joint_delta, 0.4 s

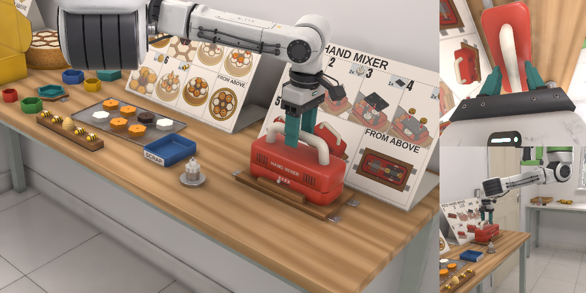R joints -48 79 100 114 104 85 21, 817 -24 134, 0 0 -100, -100 -2 0, 50. Torso joints 532. Base. Camera -162 -635 722, 67 57 -48, 66 -75 3

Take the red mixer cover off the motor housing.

R499491512496514491501500 B500500500
